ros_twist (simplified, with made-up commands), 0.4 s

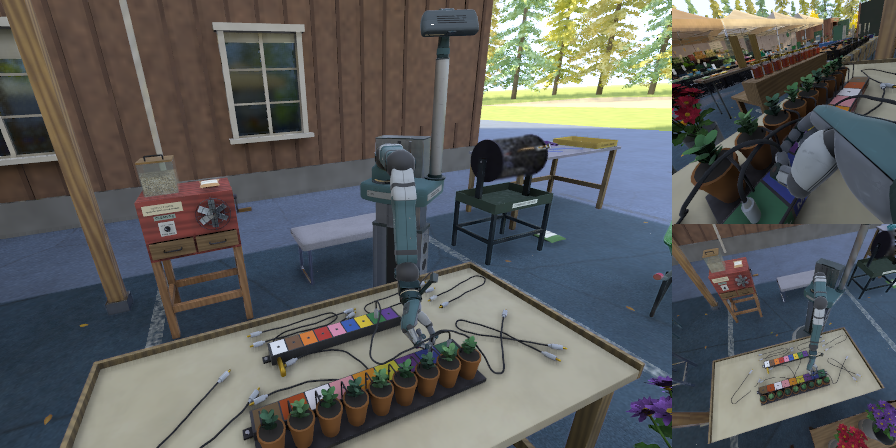R 655 417 68, 19 77 -61, 97 -24 0, 0, tips 19 38 106, 20 50 107, 6 43 65. Base. Camera 1363 613 712, -76 -53 -37, -55 83 -5

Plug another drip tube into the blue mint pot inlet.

twist: {linear: {x: -0.001, y: -0.001, z: -0.006}, angular: {x: 0.00, y: 0.00, z: 0.00}}
gripper: {position: 0.000}
thumb: {thumb_x: 0.000, thumb_y: 0.000, thumb_z: 0.000}
index: {index_x: 0.000, index_y: 0.000, index_z: 0.000}
middle: {middle_x: 0.000, middle_y: 0.003, middle_z: -0.002}
cmd_vel: {linear: {x: 0.000, y: 0.000}, angular: {z: 0.000}}
